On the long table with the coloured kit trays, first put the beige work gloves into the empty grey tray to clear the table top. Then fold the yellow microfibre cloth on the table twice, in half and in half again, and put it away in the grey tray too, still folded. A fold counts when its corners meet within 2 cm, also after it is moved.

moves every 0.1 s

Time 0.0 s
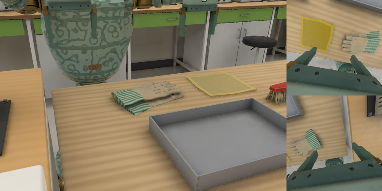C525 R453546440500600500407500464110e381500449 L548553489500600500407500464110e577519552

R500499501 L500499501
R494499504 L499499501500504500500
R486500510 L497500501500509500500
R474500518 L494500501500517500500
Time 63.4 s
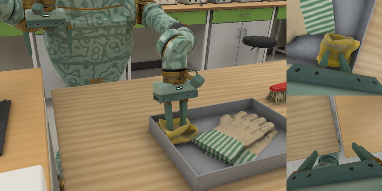C525 R429560457499600500407499464110e356506455 L524600409506598483406500465030e534553489

L500492501
L500484501
L500477501
L500472502
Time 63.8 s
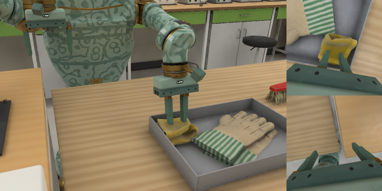C525 R429560457499600500407499464110e356506455 L524594409506598483406500465030e535550488

L500471504
L501472505
L501478505
L500484504
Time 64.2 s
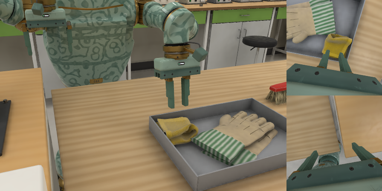C525 R429560457499600500407499464110e356506455 L524583410506598483406500465030e536545489

L500492502
hold
hold
L497505492498500499477
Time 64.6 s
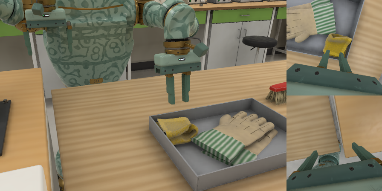C525 R429560457499600500407499464110e356506455 L525581411506598483406500465030e536544489

L495511482495500498500
L493517473493499497500
L492521470492499496500
L493523477493500497500
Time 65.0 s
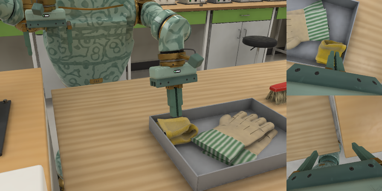C525 R429560457499600500407499464110e357506455 L522587402509597477407500464004e527546485

L496524487
L500522494498500499500
L500518498
L500513500499500500500
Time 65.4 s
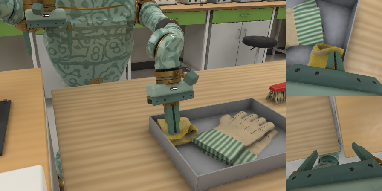C525 R429560457499600500407499464110e357506455 L521598397511595472407501464004e523549484

L500509501
L500505501
hold
hold
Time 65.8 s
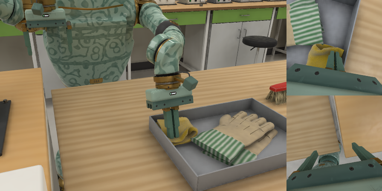C525 R429560457500600500407500464110e356506455 L520600397511595471407500464004e524551485

hold
L500495500
L500489501
L500483502
L501478504
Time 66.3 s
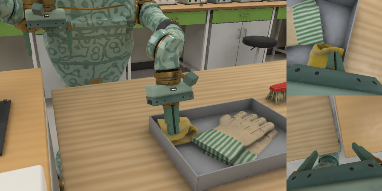C525 R429561457499600500407499464110e356506455 L521596397511595472407500464004e524549485

L500472508
L501468514501500501500
L503467525504500502500e525489509
L505469534506500503500e530488512
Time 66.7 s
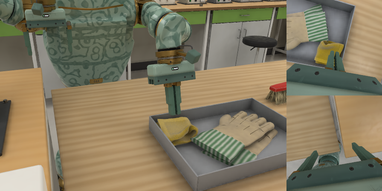C525 R429560457500600500407500464110e356506455 L521584403510596473407500464004e532546487

L506473536507500503500
L505477532507500503500
L503483525506500502500
L502488518504500501500
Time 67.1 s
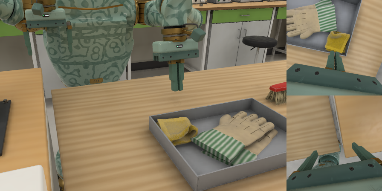C525 R429560457500600500407500464110e356506455 L524574416507598482407500464004e542542492

L502494510
hold
L500500501
hold
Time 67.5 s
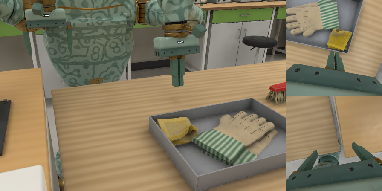C525 R429561457499600500407499464110e356506455 L524573418507598483407500464004e544541493

L499500500501500501500
L495507497503500501500
L491516493504500502500
L486525490506500502500
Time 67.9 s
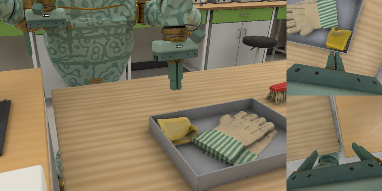C525 R429560457499600500407499464110e357506455 L522576417505599487407500464004e540542491

L484530488507500503500
L486530489506500503500
L489530493505500502500
L494527496
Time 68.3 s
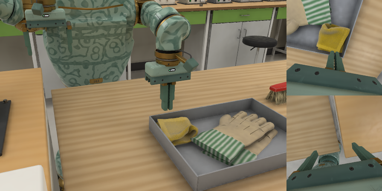C525 R429560457499600500407499464110e357506455 L517589413501600497407500464004e527545485

L498523498
L500519500
L501515501
L500511501500500500500
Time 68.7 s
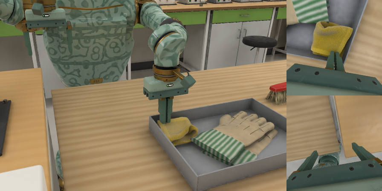C525 R429560457499600500407499464110e356506455 L516598412501600497407500464004e526549485

L500508500
L500504500
hold
hold
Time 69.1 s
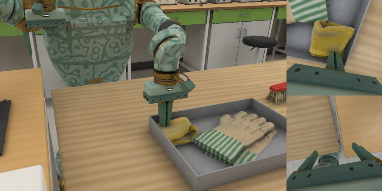C525 R429560457500600500407500464110e356506455 L516600412501600497407500464004e526550485

L500496501
L500491501
L500485500
L500481500
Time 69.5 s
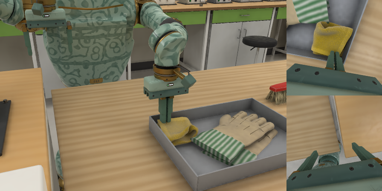C525 R429560457499600500407499464110e356506455 L516596412501600497407500464004e526549485

L501475502
L503470504
L507466509499500500500
L511466515498500499500
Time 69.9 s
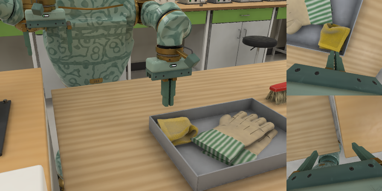C525 R429560457500600500407500464110e356506455 L518583414501600496407500464004e529544486

L514470518
L513475518499500499500
L510482515499500500500
L507488511499500500500
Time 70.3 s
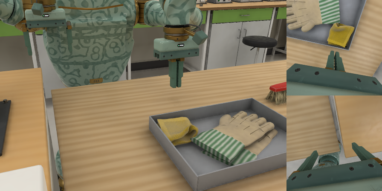C525 R429560457500600500407500464110e356506455 L523574421502600494407500464004e540541491

L504494506
hold
hold
hold
L496507495
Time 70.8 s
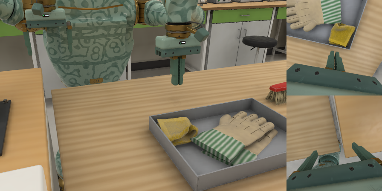C525 R429560457499600500407499464110e356506455 L524573422502600494407500464004e542540492

L491516489
L488524483501500500500
L486528479
L487529480
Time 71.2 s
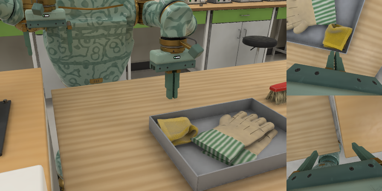C525 R429560457499600500407499464110e357506455 L520582415502600495407500464004e533543487

L489530484500500500500
L494527491
L498524496
L500520499
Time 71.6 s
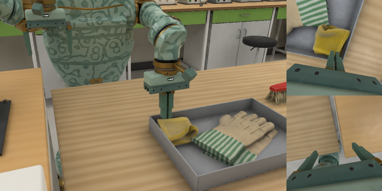C525 R429560457499600500407499464110e357506455 L517594411502600496407500464004e525547485

L500516500
L500513501
L500509501
L500505500
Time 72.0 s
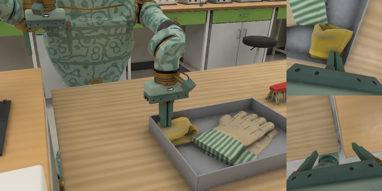C525 R429560457499600500407499464110e356506455 L517600411502600495407500464004e525551485

hold
hold
L500501501
L500500503
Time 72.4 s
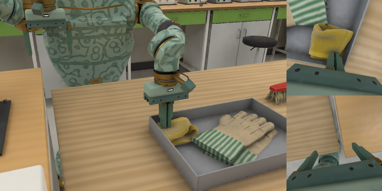C525 R429560457500600500407500464110e356506455 L516600411502600495407500464004e525551485

L500500505
L500501506
L500501506
hold
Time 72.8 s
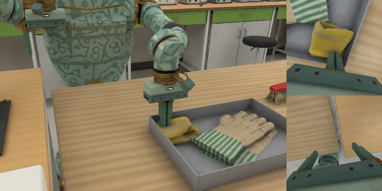C525 R429560457499600500407500464110e356506455 L516600412502600495407500464004e528552486

hold
hold
L500495501
L500491501
L500486501
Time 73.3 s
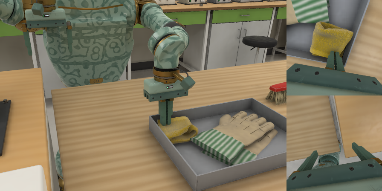C525 R429561457499600500407499464110e356506455 L516599412502600495407500464004e529552486

L501482501
L502474502
L504467505
L511462511
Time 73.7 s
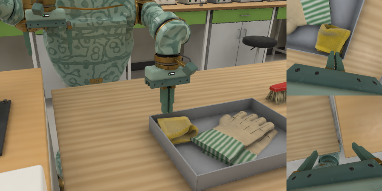C525 R429560457499600500407499464110e356506455 L517590413502600495407500464004e530547486

L518462518
L521466522500499499500
L520471521
L516479517500500500500
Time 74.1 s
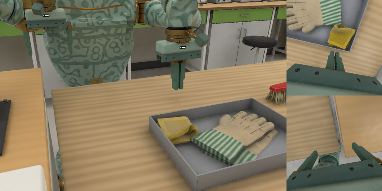C525 R429560457500600500407500464110e356506455 L525575420503600494407501464004e541541491

L512485512
L506493507
hold
hold
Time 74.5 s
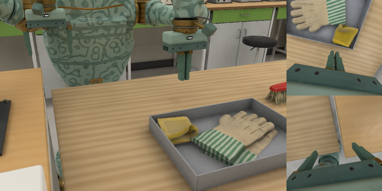C525 R429560457499600500407500464110e356506455 L529570424503600494407500464004e545539494

hold
L500496508500500500540
L501493517499500500540
L502489526499500500540
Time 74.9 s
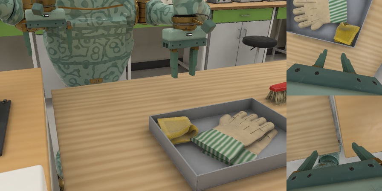C525 R429561457500600500407500464110e356506455 L529569427503600494407501464044e548539496

L501487532500500501536
L501487533
L501488530
L501491523
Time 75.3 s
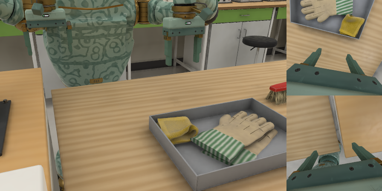C525 R429560457500600500407500464110e356506455 L530564440503600493407500464080e559535505

L500494516
L500497509
hold
L500499501500500500500
hold
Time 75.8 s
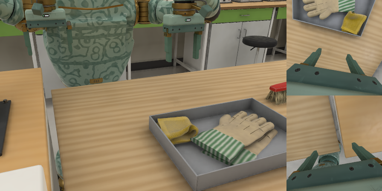C525 R429560457499600500407499464110e356506455 L530562445503600493407500464080e561533508

L500500499500500500460
L500505493500500500460
L501511485499500499460
L502516476498500499460
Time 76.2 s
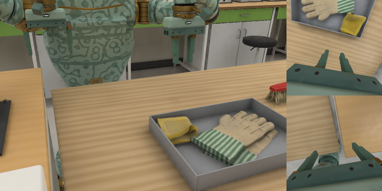C525 R429560457499600500407499464110e356506455 L531565441503600493407500464036e559535506

L503520470498500499464e482523481
L503523467498500499500
L503524466498500499500
L504524466497500499500
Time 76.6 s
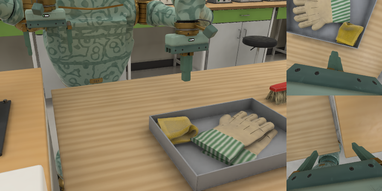C525 R429560457499600500407499464110e357506455 L532573429503600491407500464000e550544497

L504524466497500499500
L503524467497500498500
L503524469
L504525477498501499500
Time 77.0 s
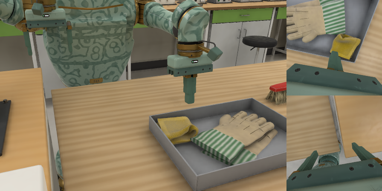C525 R429560457499600500407499464110e357506455 L533585413505599489407500464000e537547490

L504524485498501499500
L503522492498500499500
L501519496
L501517498
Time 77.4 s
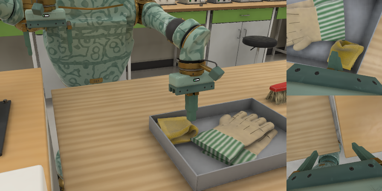C525 R429560457499600500407499464110e357506455 L534595409505599487407500464000e533550488

L501516499
L500512500
L500508501
L500504501
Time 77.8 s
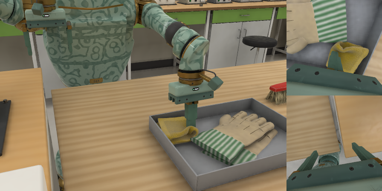C525 R429560457499600500407499464110e356506455 L534600408505599487407500464000e532553488

hold
hold
L500495500
L500490500
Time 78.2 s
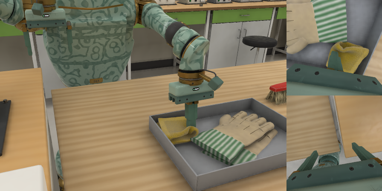C525 R429561457499600500407499464110e356506455 L534600408505599487407500464000e532552488

L500486501
L500484501
L500477502
L499471505
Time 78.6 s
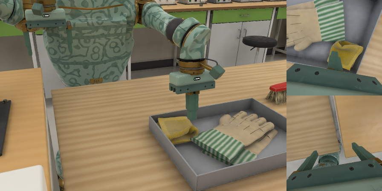C525 R429560457499600500407499464110e356506455 L534591409505599487407500464000e533549488

L498467511
L497465517501500501500
L495466528503500501500
L492469535504500502500
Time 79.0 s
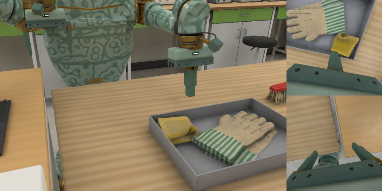C525 R429561457500600500407500464110e356506455 L533577418505599489407500464000e540546491

L492473535504500502500
L493477531504500502500
L495483524
L497488517502500501500e513484509
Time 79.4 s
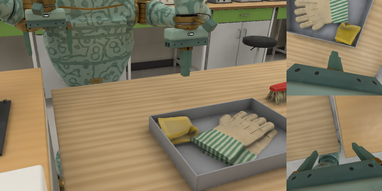C525 R429560457500600500407500464110e356506455 L531568429503600492406500465000e550542497

L498494509e507488505
hold
hold
hold
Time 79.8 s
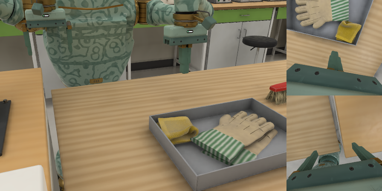C525 R429560457499600500407500464110e356506455 L530568431503600493407500464000e552539498

L499496509501500500540
L499493518500500500540
L500490525500500500540
L500489527500500500540e519485520
